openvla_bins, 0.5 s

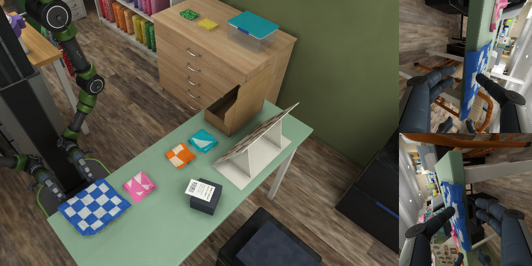R -631 287 1308, 68 73 -6, -31 35 89, 36, tips 0 -27 146, 12 25 147, -12 26 147. L -522 207 1376, 58 81 -11, 32 -35 -88, 35, tips 0 27 146, 12 -25 147, -12 -26 147. Base. Camera 1204, 2 -64 -77

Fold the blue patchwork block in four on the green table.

130 132 130 124 132 125 72 128 128 128 128 128 128 128 128 128 130 131 129 122 133 124 71 128 128 128 128 128 128 128 128 128 128 128 128
